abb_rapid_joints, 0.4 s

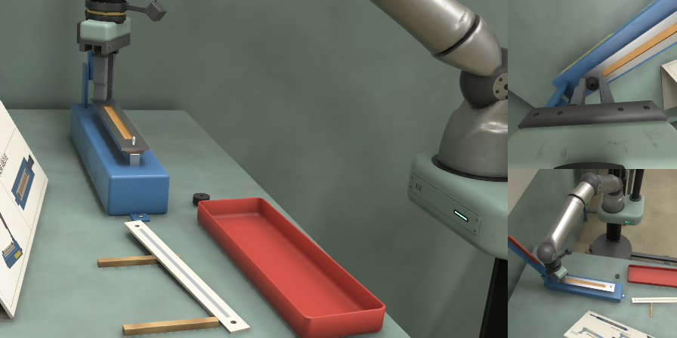R joints 12 50 -5 56 4 74 14, 691 -165 105, 0 0 -100, 50 86 0, 23. Torso joints 444. Camera 916 1164 422, -34 -89 -31, -94 33 9
MoveAbsJ [11.9,50.1,-4.8,55.8,3.7,74.5,14.3], vmax, fine, tool0;
g_MoveTo 23.3;
Set_torso [444.2];

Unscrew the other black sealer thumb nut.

MoveAbsJ [16.2,49.8,4.4,55.7,-3.7,74.7,-29.1], vmax, fine, tool0;
g_MoveTo 0.0;
